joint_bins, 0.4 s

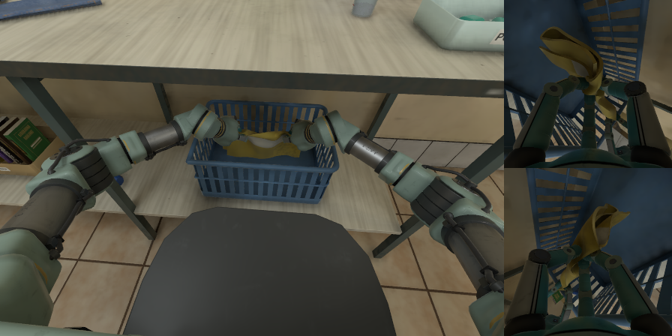R joints 60 24 -68 76 -151 59 36, 701 -76 497, 61 32 -73, -79 11 -61, 4, tips 0 -20 144, 0 -2 145, -9 -3 148. L joints 64 28 -76 78 -146 53 42, 700 104 498, 61 -32 -72, 78 12 61, 10, tips 0 20 145, 10 0 144, -9 -2 144. Torso joints 16. Base. Head 5 50. Camera 102 7 1046, 64 6 -77, 9 -100 0

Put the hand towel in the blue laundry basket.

128 128 128 129 128 129 128 63 128 128 128 128 128 128 128 128 128 128 128 129 129 128 129 128 39 128 128 128 128 128 128 128 128 128 125 128 128 128 128 128
